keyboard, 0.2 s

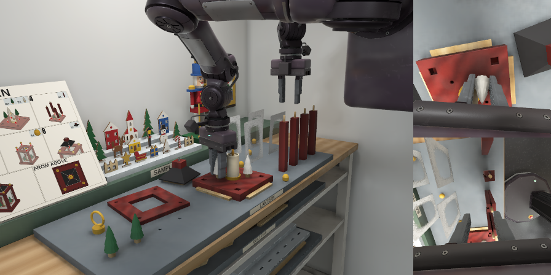R 251 163 1049, 0 100 -1, 76 -1 -65, 40. L 21 332 884, 0 100 0, -57 0 82, 24. Base. Camera 391, -1 26 97, 100 3 0

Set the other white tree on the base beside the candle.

L> f5 x4
